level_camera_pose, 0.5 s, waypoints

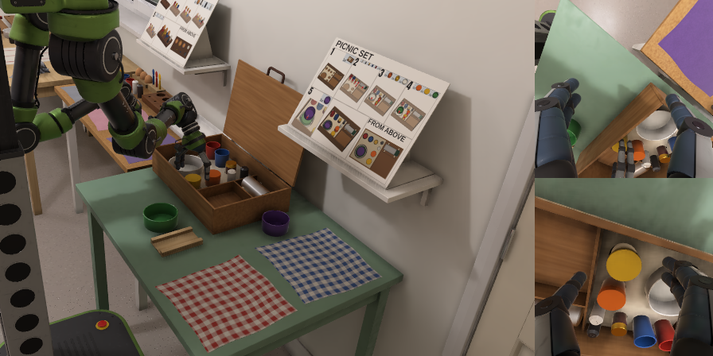R -179 928 1642, 0 100 0, -83 0 56, 105, tips 0 -62 146, 12 60 147, -12 61 147. L -412 874 1728, 0 100 0, 39 0 92, 121, tips 0 69 146, 12 -69 147, -12 -69 147. Base. Camera 1027, 4 49 87, 100 -9 0
R455732661500600500417500556105t500500500i500500500m500500500 L397719682500600500539500592121t500500500i500500500m500500500 B500500500

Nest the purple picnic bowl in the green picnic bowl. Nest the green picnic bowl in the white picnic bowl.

R465720651500600500411500545108t500499500i500501500m500501500 L398719681500600500539500592126t500507499i500493499m500494499
